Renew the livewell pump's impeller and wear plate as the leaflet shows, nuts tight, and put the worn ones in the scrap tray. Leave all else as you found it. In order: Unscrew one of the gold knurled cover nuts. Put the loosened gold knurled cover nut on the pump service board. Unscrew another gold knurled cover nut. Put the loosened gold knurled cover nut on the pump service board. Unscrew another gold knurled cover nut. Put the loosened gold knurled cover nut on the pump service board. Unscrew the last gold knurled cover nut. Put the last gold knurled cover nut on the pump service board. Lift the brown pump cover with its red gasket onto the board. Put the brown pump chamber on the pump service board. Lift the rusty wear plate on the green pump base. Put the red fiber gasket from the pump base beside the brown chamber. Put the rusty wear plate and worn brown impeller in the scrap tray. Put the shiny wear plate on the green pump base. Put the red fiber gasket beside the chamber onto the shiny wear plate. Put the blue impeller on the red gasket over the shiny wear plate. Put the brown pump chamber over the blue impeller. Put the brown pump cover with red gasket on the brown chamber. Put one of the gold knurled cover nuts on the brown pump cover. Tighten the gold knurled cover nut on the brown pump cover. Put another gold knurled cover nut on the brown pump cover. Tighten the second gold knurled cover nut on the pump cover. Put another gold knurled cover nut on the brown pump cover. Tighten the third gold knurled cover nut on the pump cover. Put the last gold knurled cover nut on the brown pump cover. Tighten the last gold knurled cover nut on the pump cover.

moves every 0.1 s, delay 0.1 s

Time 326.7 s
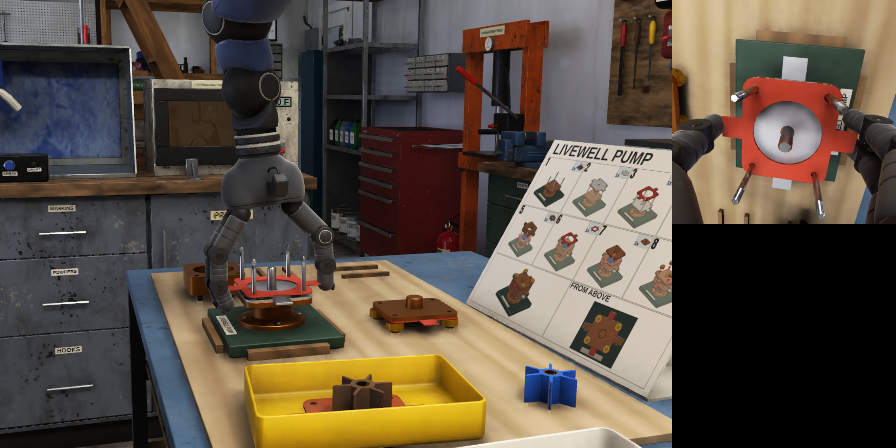C509 R479565506511599499407510465122t500427677i515570679m485573678e520416434

hold
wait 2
R499499500t500503501i500499500m500497501
Rt500501500i500500501m500500501
Rt500499500i500502500m500502500
Rt500497500i500503500m500502500
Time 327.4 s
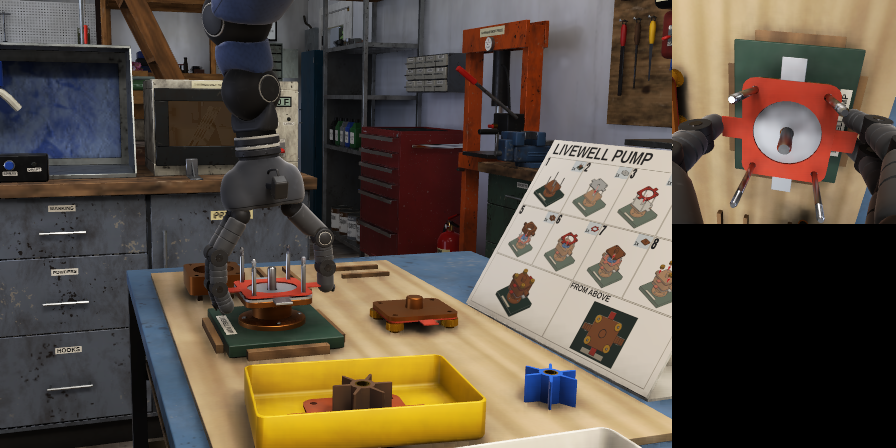C509 R479565506511599499407510465124t500427677i515571679m485575679e520416434

Rt500496500i500504500m500503500
Rt500491500i500509500m500508500
Rt500491501i500512500m500510500
Rt500491500
Ri500505500
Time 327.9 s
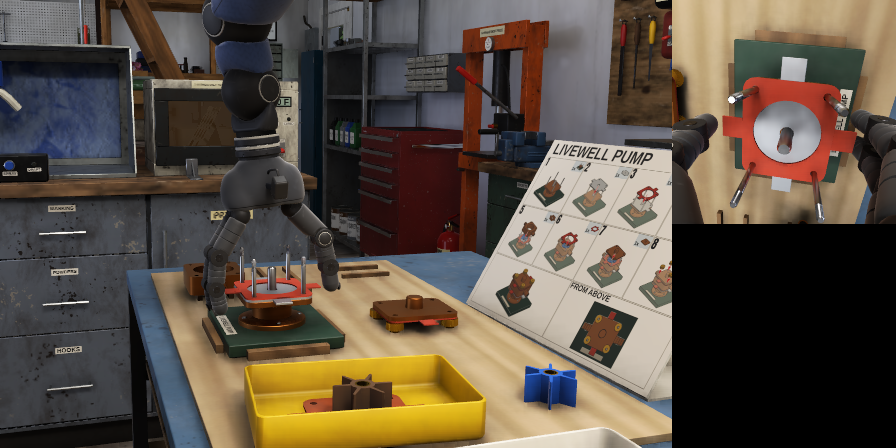C509 R479565506511599499407510465146t500416677i515583679m485585678e520416434

Ri500502499
hold
hold
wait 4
R499498501
R499496501
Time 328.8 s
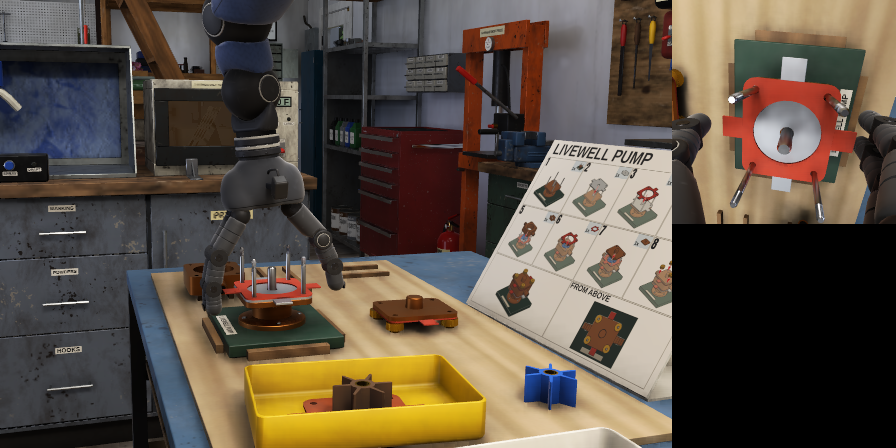C509 R479565506511599499407510465152t500412677i515587678m485587678e520416434

R499490500e497493496
R498483500e496487492
R498475500500500503500e498487483
R499468500500500505500
R500467500501500507500
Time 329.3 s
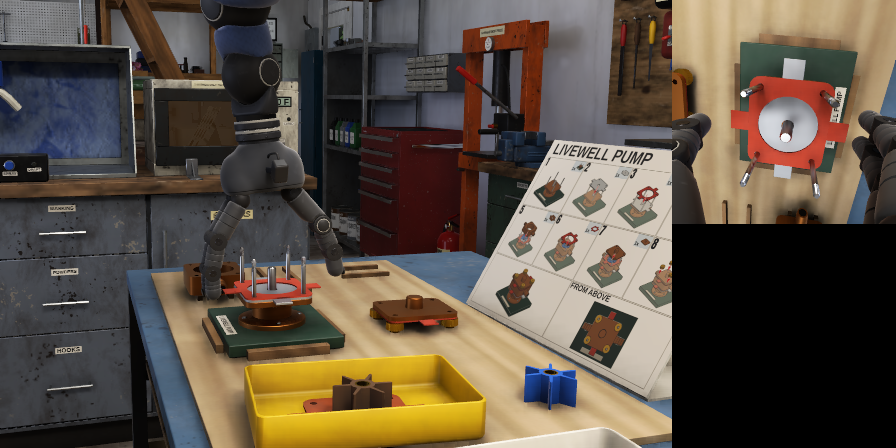C509 R479556506508600499407507465152t500412677i515587678m485587679e518409427

R500470500501500507500
R500479501500500505500
R499490502
hold
hold
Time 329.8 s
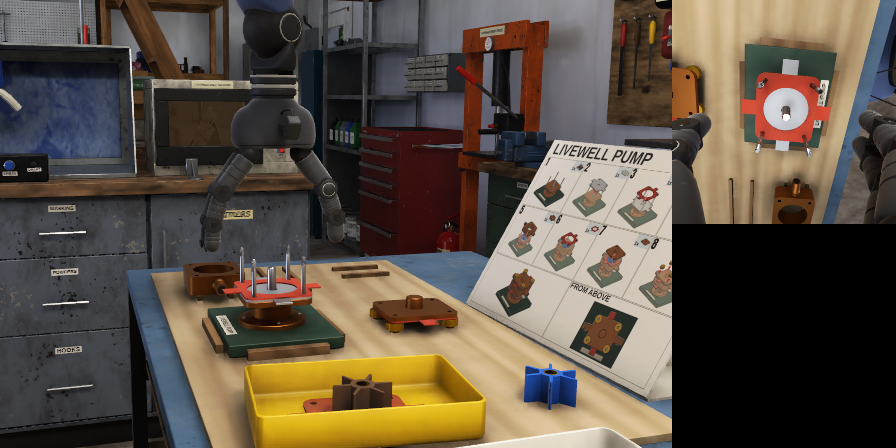C509 R479546506500600500406500465152t500412677i515587678m485587679e519406419

hold
R511496491500501500500t500509500i500491501m500493500e503499484
R525493482t500512500i500487501m500489500e505498470
R535492474t500511499i500488500m500490499e506499460
R539493471500501500500t500507499i500490499m500490499e506501457
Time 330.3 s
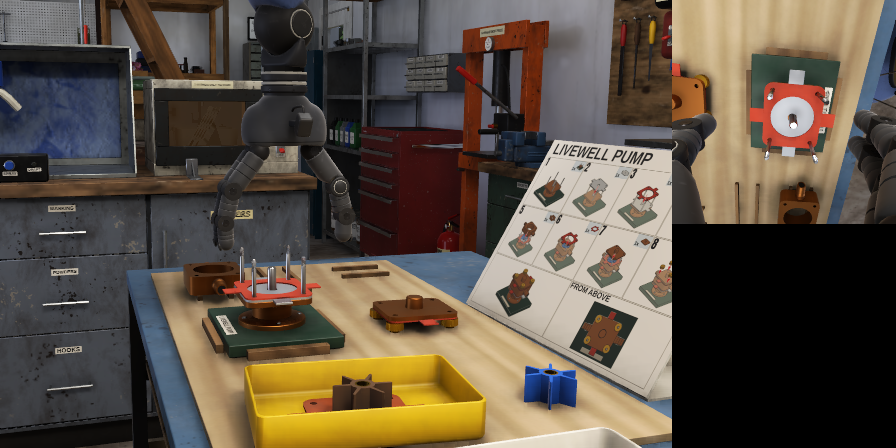C509 R487544501500600500406500466132t500422677i515577679m485578679e521405407

R541493470t500505500i500490500m500489500e505503456
R541494471t500504500i500489500m500488500e504504458
R542496471499501499500t500506500i500488500m500488500e503504461
R543497470t500507500i500489500m500489500e502505463
R542499470500501499500t500508500i500488500m500488500e504511463
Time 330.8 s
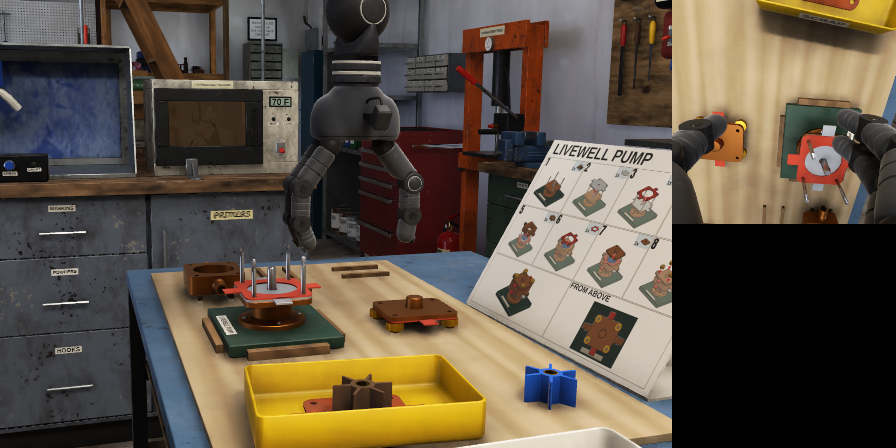C509 R511542485499600500406500467107t500431677i515560678m485561678e523407385

R542500470500501499500t500509500i500488500m500488500e509523461
R542502470499502499500t500509500i500488500m500488500e509525464
R542504470t500509500i500495500m500490500e505519470
R541506471t500509500i500495500m500495500e502513474
R541508471499501499500t500509500i500496500m500496500e504520473
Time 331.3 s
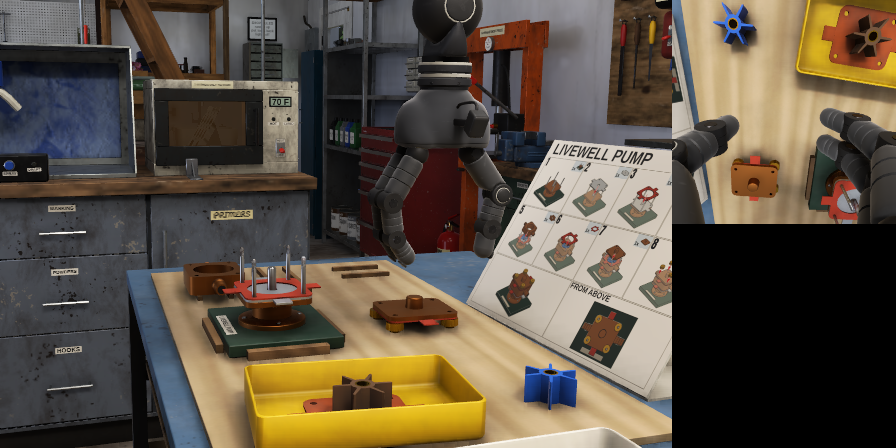C509 R535543469499600501405499469078t500444677i515546678m485544678e526416366

R540511471t500511500m500498500e507529473
R539516472500501499500t500508499i500493499m500492499e506526478
R537523474500501499500t500502500i500499500m500499500
R532528478t500506499i500496499m500496499
R520529485499501499500t500501500i500502500m500503500
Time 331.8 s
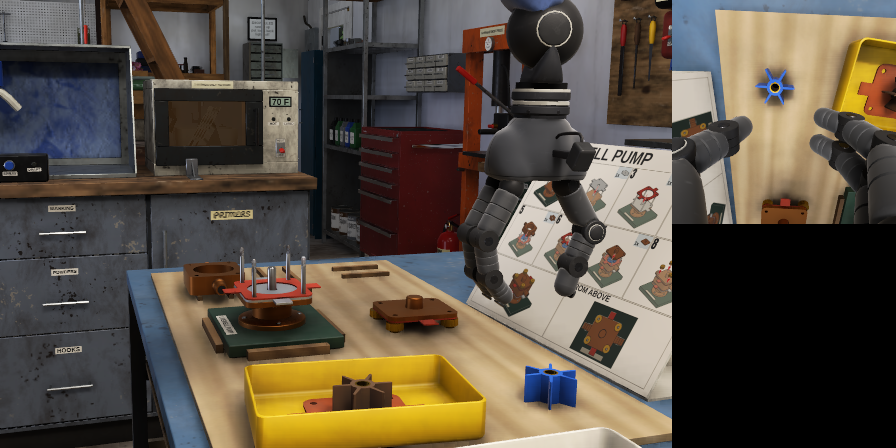C509 R557553454499600501404499470061t500455676i515540678m485539678e529429355

R509526493e509529495
R502518498e508527495
R499511499
R499503501
R498500501
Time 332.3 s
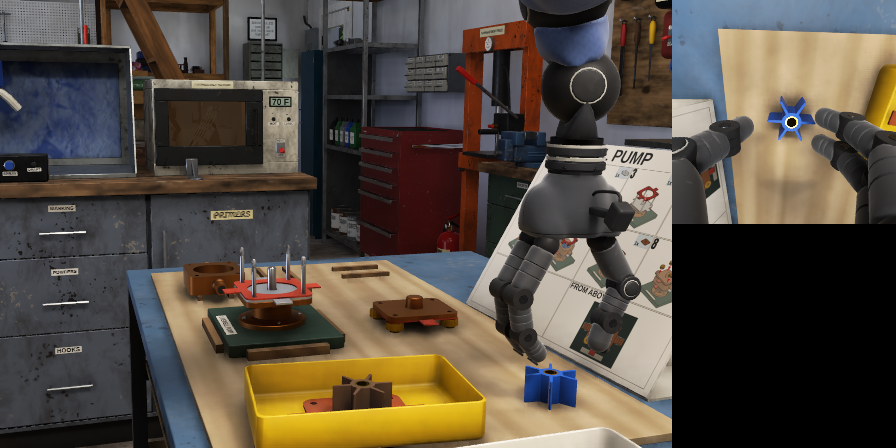C509 R562564450499600500404499471062t500457676i515541678m485541678e532438354

hold
hold
R498512503
R498524504
R499521503
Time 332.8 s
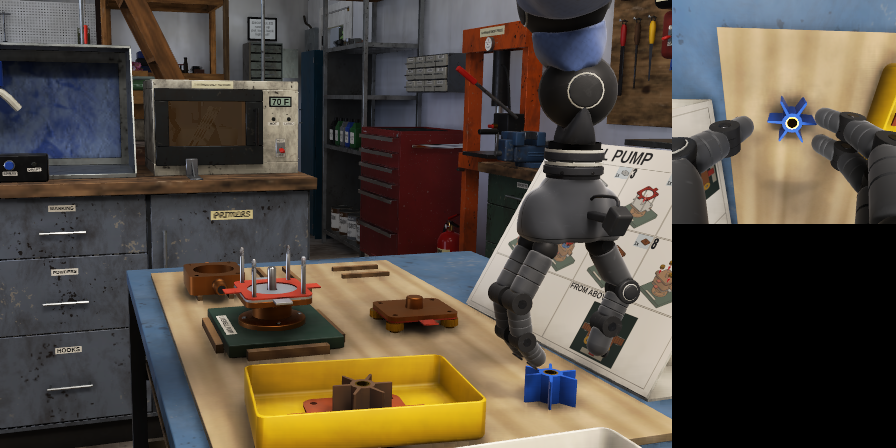C509 R561568451499600500404499471062t500457676i515541678m485541678e533441355

R499510501
R498503500
R498501500
hold
hold
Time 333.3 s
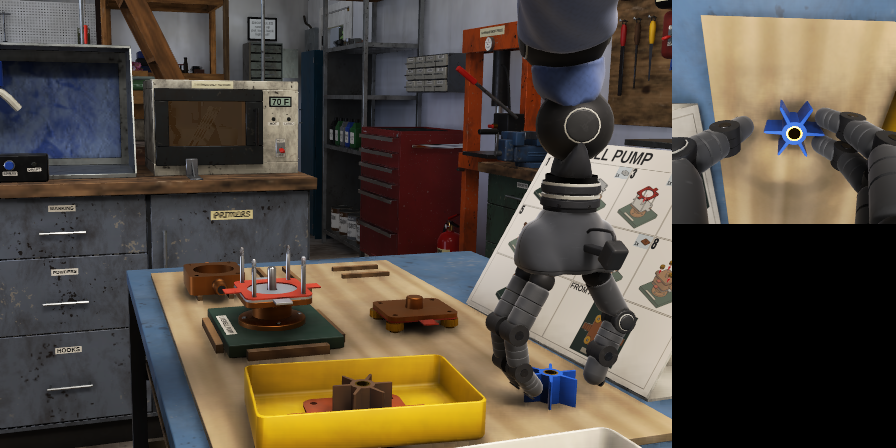C509 R562574452500600500404500471062t500457676i515541678m485541678e534443356

hold
hold
Rt500504500i500496500m500496500
hold
Rt500504500i500495500m500495500
Rt500504500i500495500m500496500
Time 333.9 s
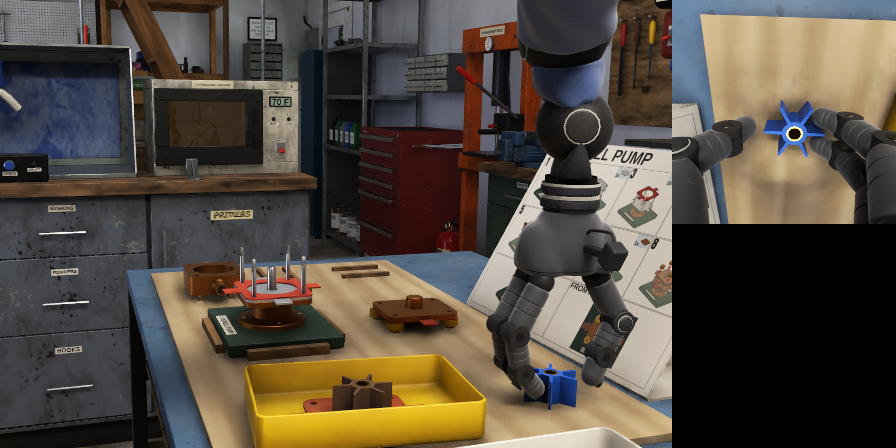C509 R562574452500600500404500471055t500460676i515538678m485538678e534443356

Rt500504500m500496500
Rt500504500i500495500m500496500
Rt500504500i500496500m500496500
Rt500504500i500496500m500496500
Rt500504500i500496500m500496500
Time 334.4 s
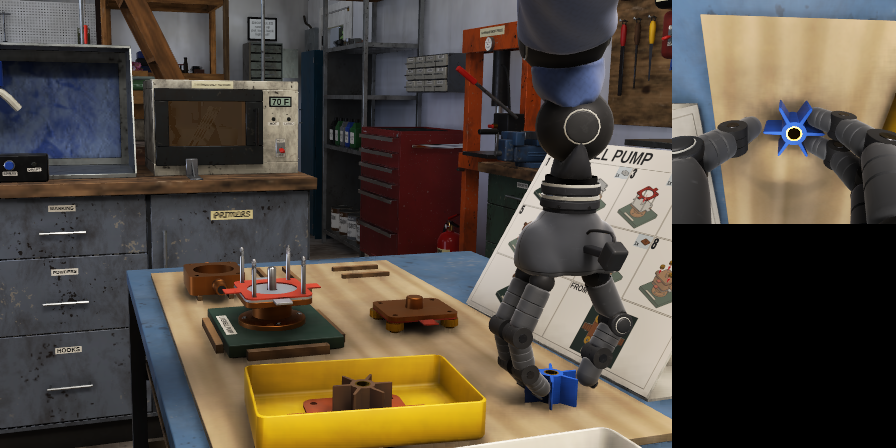C509 R562574452500600500404500471043t500466676i515531678m485532678e534443356

Rt500504500i500496500m500496500
Rt500500501i500501500m500501500
Rt500503499i500499499m500498499
Rt500506498i500496499m500496499
R498498500
R498497500i500495499m500495499
hold
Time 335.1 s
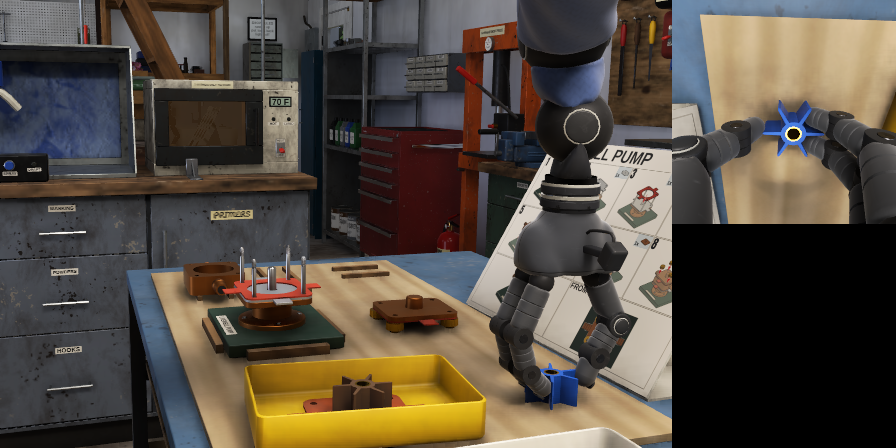C509 R562573452500600500404500471039t500469676i515530678m485531678e534443356

R499496501
R499495501
R499494500
R498493500
R498491500
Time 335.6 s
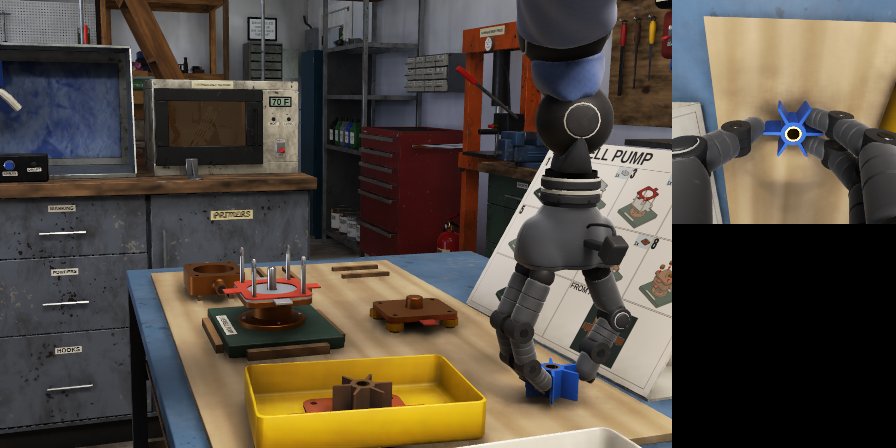C509 R562571452500600500404500471039t500469676i515530678m485531678e533442355

R499490500e499496501
R499490500e499496501
R498492501e499497499
R499494501
hold
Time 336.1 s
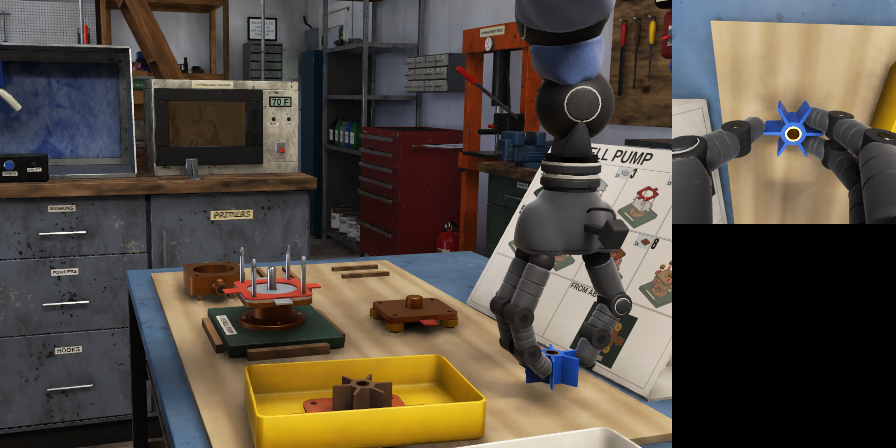C509 R562568452500600500404500471039t500469676i515530678m485531678e532439355

hold
hold
R498495500
R497491501
R488484508
R478478516
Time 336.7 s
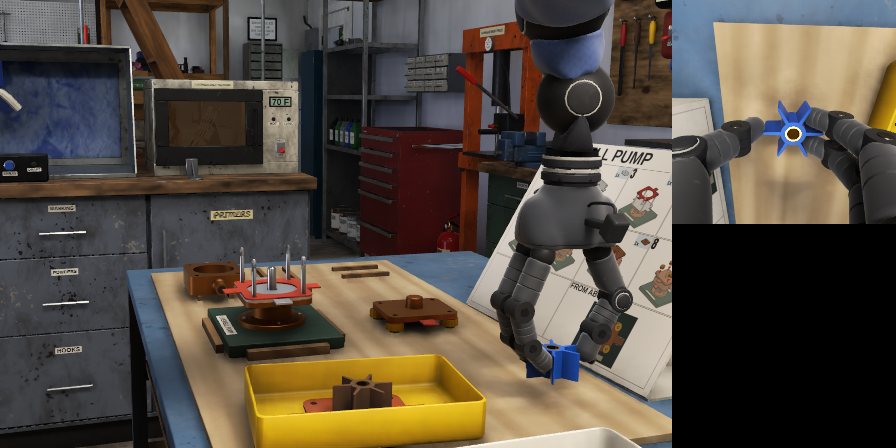C509 R561565452500600500404500471039t500469676i515530678m485531678e532438355

R467476524
R459477529500499500500e500486516
R456479530e500486520
R456480531e501488523
R456482531e501489525
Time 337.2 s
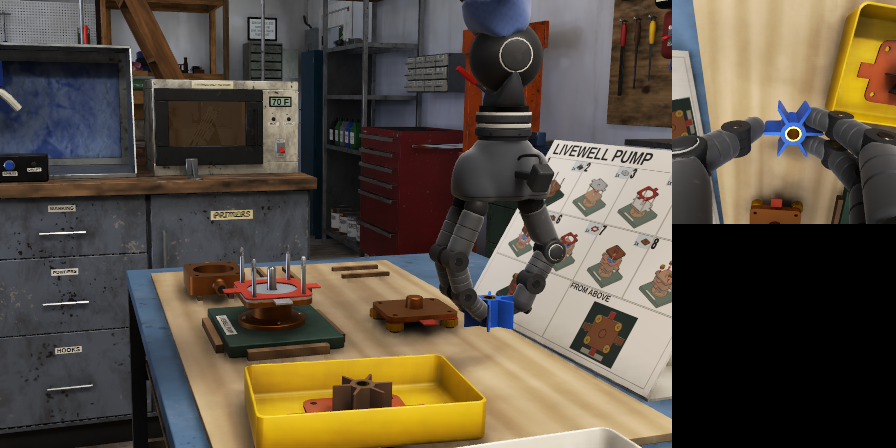C509 R541554465501600500404501470039t500469676i515530678m485531678e531430365

R455482532e501489527
R454483532e501490529
R454484533500499501500e500490531
R455485532e499490533
R455486532e499492534
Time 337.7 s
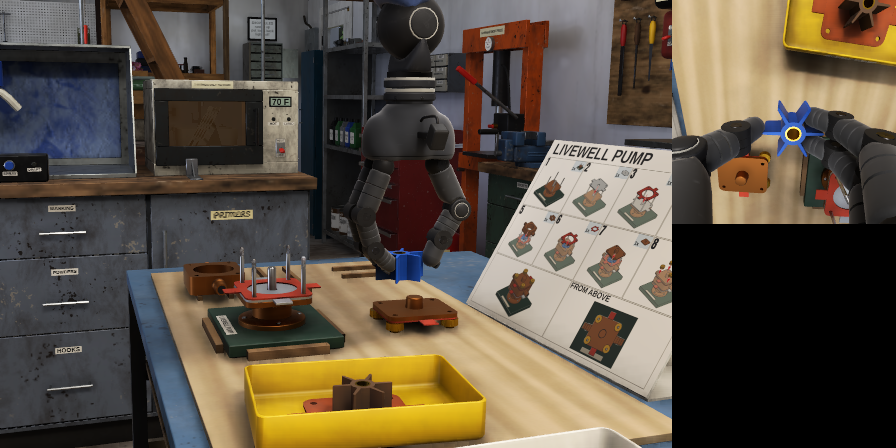C509 R517545482500600500405500470039t500469676i515530678m485531678e531422383

R454487532e498491535
R454488532e496491537
R454489533501499500500e495492539
R455491532e495495539
R460496528e495498536
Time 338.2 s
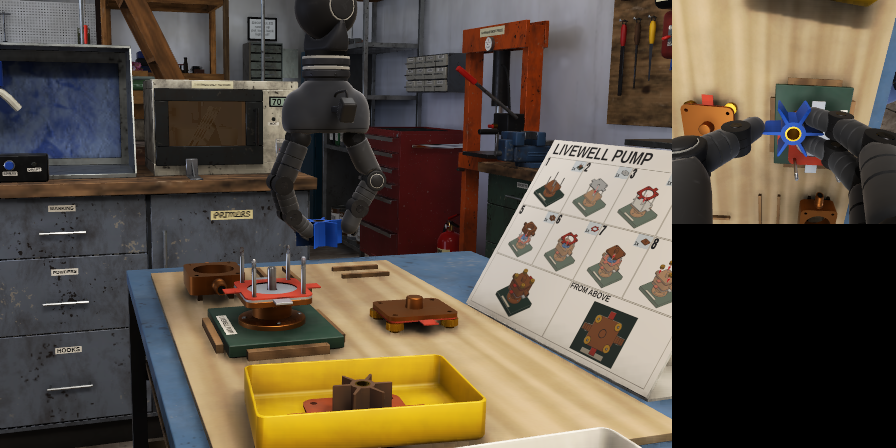C509 R492539499501600500405501469039t500469676i515530678m485531678e527416405

R468502522
R481512512
R493520504
R499518500500500501500
R499510500
